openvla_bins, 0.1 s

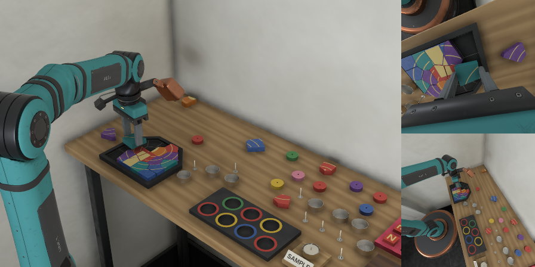R -194 10 1745, 3 84 54, -63 -40 67, 48. Camera 992, -3 -84 -54

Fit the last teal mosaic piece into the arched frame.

124 129 126 129 153 144 87
